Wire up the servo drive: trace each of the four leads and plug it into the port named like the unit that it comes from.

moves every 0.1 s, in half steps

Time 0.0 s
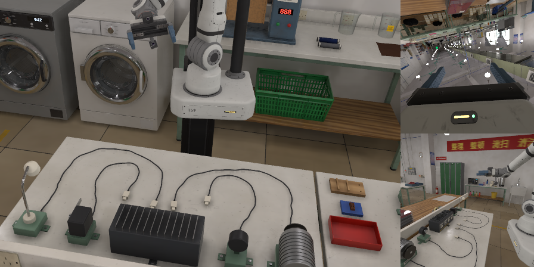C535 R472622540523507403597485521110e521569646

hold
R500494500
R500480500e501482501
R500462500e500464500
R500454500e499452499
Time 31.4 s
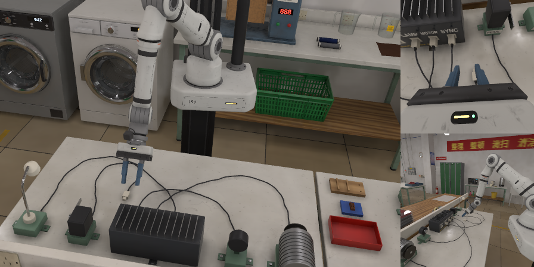C535 R455732510492578438401500514036e474598570

R473506568
R481504547
R488502530499500501500
R496502516
hold
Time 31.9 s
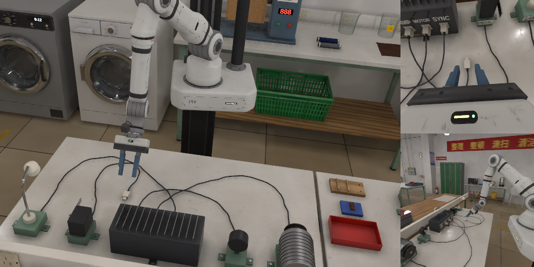C535 R451733519491577437401500514036e468597574

hold
hold
R500498500
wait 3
R498520490
R498540479
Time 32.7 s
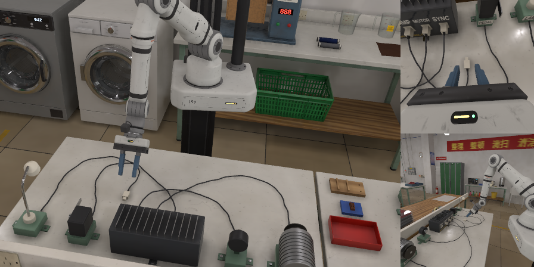C535 R451733519491578437401500514036e468598574

R499558469
R500562470500502500500
R501554482
R498538490
R497518494500500500500
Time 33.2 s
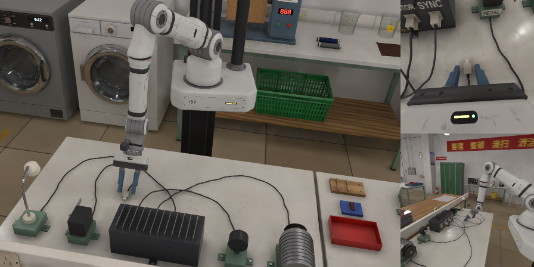C535 R451747513491578438401500514036e465610565

hold
hold
R501498501500500500464
hold
hold
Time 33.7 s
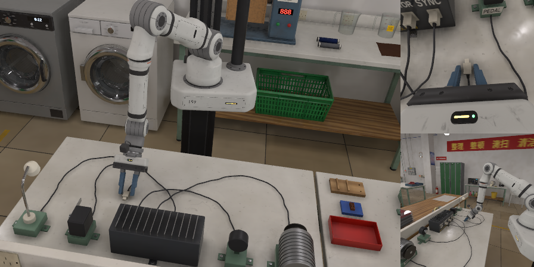C535 R451748513491578438401500514025e465611565

hold
hold
hold
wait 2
R498480496
R501458490
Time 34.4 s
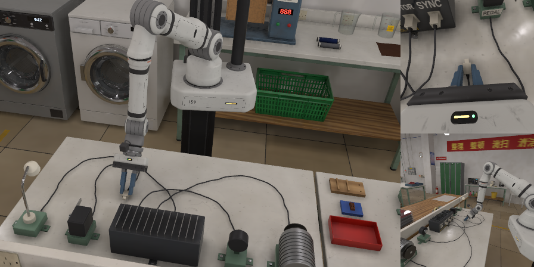C535 R451745512491578438401500514019e466610565

R516440482
R539440479
R571458471
R595482468
R611500469
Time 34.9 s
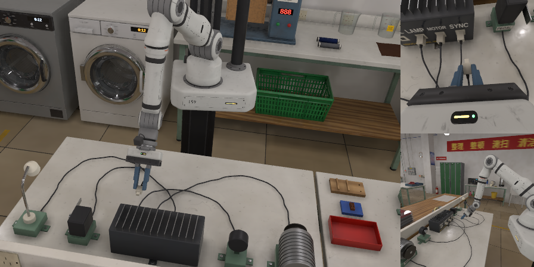C535 R466736506491578438401500515019e478600566

R613504469
R613504469
R613504469
R613502469
R612502468
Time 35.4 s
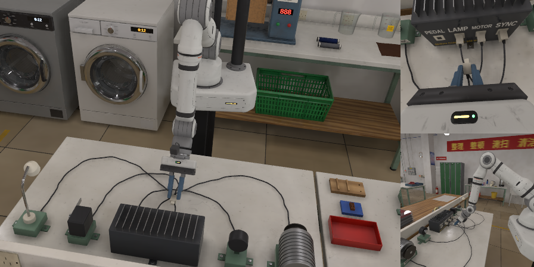C535 R495736498490578438401500515019e500601558

R601506462
R583512454
R552518450
R526518448
R506516459
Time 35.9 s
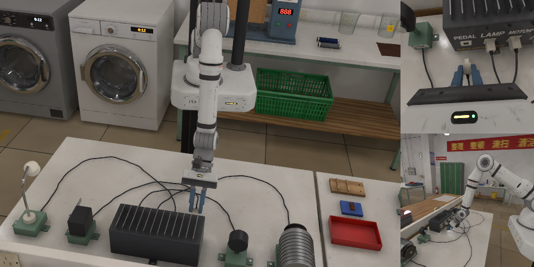C535 R510740487491578438401500515019e514606554

R499510472
R497506486
hold
hold
hold
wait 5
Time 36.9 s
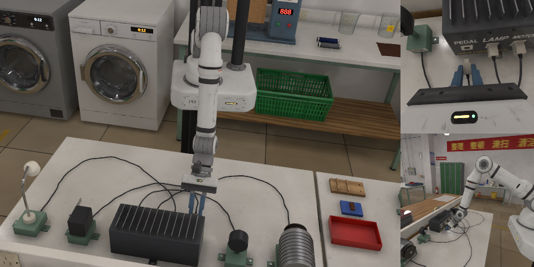C535 R509741484491578438401500514019e513609552

R495490490
R494482480
R492480476
R494488480
R495494485
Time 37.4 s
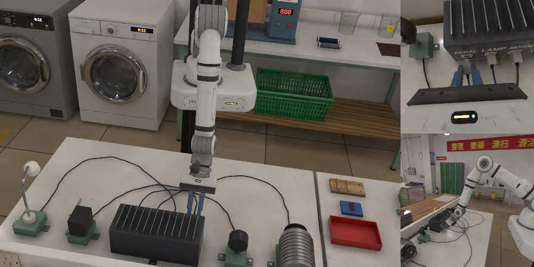C535 R508738479491578438401500514019e512608553

R497498489
R498498490
R498498490
R498500490
R498498490
